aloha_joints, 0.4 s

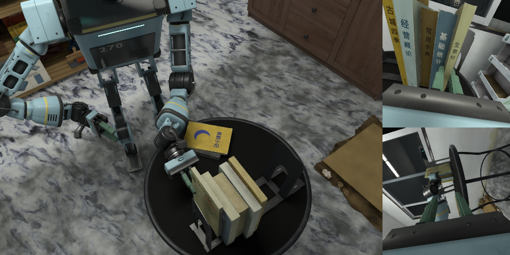R joints 67 57 -111 123 -84 -63 31, 365 -146 65, 84 54 0, 0 -1 -100, 43. L joints 62 -9 -28 68 -53 -47 -118, 736 71 132, 96 18 -21, 19 -98 0, 13. Torso joints 374. Base. Camera 1188 -82 1100, -57 19 -80, 35 94 -3
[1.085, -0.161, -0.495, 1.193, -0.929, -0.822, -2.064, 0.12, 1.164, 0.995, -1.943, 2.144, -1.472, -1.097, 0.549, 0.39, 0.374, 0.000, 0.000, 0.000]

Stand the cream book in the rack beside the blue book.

[1.116, -0.165, -0.490, 1.139, -0.948, -0.804, -2.031, 0.00, 1.164, 0.995, -1.943, 2.144, -1.472, -1.097, 0.549, 0.39, 0.374, 0.000, 0.000, 0.000]
